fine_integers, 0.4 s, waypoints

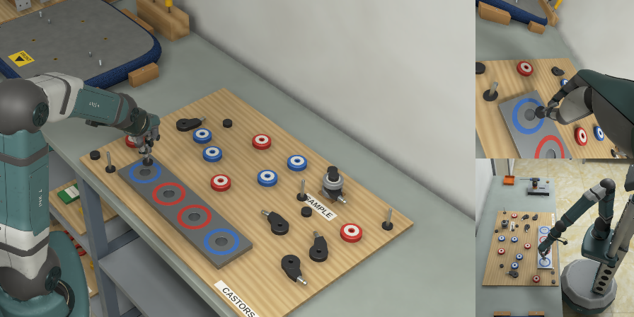R 356 371 98, 0 0 -100, 65 76 0, 0, tips 15 37 124, 17 55 125, 6 44 63. Base. Camera 174 -992 1264, 22 72 -66, 96 -29 0
35587,37129,9809,10787,29465,50,0,1506,3695,12405,1686,5469,12532,636,4389,6330,0,0,0

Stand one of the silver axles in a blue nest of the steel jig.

34611,37470,9909,10522,29553,39,51,1705,4695,12105,1825,4486,12157,635,4490,6286,14,0,-5
